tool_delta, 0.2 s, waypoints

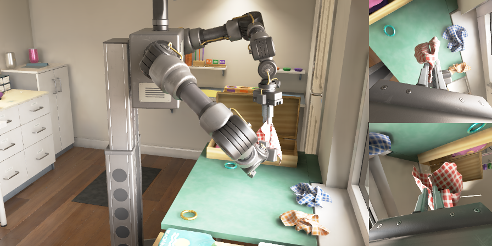R 344 560 1382, 46 24 85, -88 -1 48, 13. L 333 440 1400, 7 100 -2, 61 -6 -79, 11. Base. Camera 742, 0 31 95, 100 -1 0

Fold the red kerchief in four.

R500502502500500500500 L500500500500500500496 B500500500
